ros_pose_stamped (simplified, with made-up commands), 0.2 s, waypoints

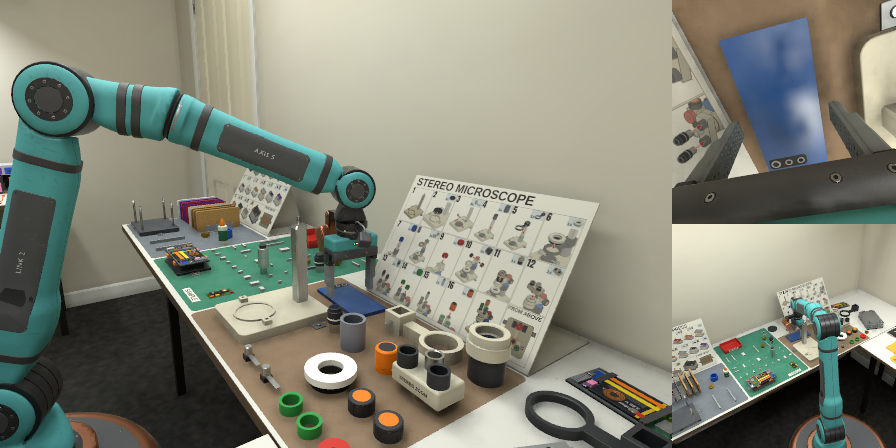R 362 -622 814, 0 1 -100, -68 73 1, 90. Base. Camera -507 -795 1182, 94 22 -24, 23 -97 0
pose: {position: {x: 0.3623, y: -0.6220, z: 0.8145}, orientation: {x: -0.365, y: 0.931, z: 0.005, w: 0.000}}
gripper: {position: 0.0904}
base: {forward: 0.0000, left: 0.0000, turn_left: 0.000}

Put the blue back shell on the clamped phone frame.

pose: {position: {x: 0.3621, y: -0.6217, z: 0.7944}, orientation: {x: -0.365, y: 0.931, z: 0.005, w: 0.000}}
base: {forward: 0.0000, left: -0.0003, turn_left: 0.000}
